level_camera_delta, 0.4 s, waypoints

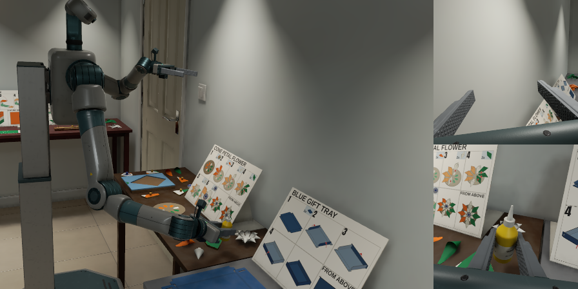R 85 668 1358, 62 33 71, 72 14 -68, 37. L -127 165 1982, 91 7 -41, -41 -3 -91, 128. Camera 758, 2 25 97, 100 -7 0

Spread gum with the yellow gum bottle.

R435475594547513569491 L500500500
